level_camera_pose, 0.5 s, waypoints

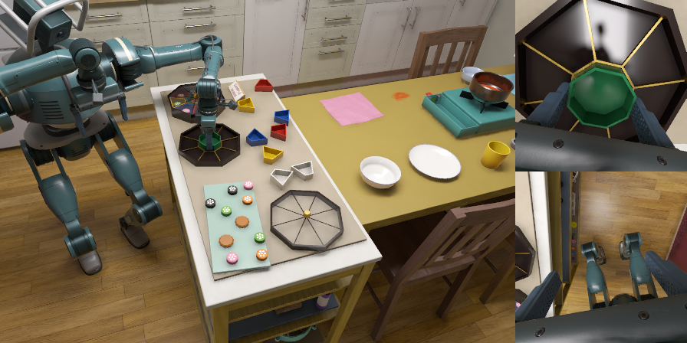R -393 684 872, 0 100 0, -78 0 -62, 110. L -124 893 1075, 0 100 0, 5 0 -100, 77. Base. Camera 937, 4 70 72, 100 -5 0
R402671468500600500422500438110 L469723519500600500505500400077 B500500500

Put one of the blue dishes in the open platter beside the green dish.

L469722519500600500505500400089
